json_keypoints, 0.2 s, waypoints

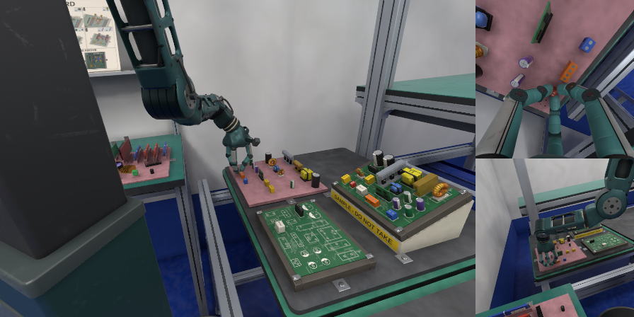R 456 17 -25, 0 0 -100, -64 77 0, 9, tips 0 -12 152, 11 7 152, -11 7 152. Base. Camera -208 -304 334, 83 40 -40, 41 -91 -6
{"arm": {"points": [455.5, 17.1, 94.5, 464.8, 6.0, -25.5, 446.3, 28.4, -25.4], "thumb": [0.0, -12.3, 152.3], "index": [11.4, 6.6, 151.6], "middle": [-11.3, 6.5, 152.0]}, "base": [0.0, 0.0, 0.000]}

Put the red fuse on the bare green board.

{"arm": {"points": [455.5, 17.1, 95.5, 461.9, 9.5, -24.5, 449.2, 24.9, -24.5], "thumb": [0.0, -3.8, 148.5], "index": [1.1, 1.0, 146.3], "middle": [-1.8, 1.1, 146.7]}, "base": [0.3, 0.0, 0.001]}
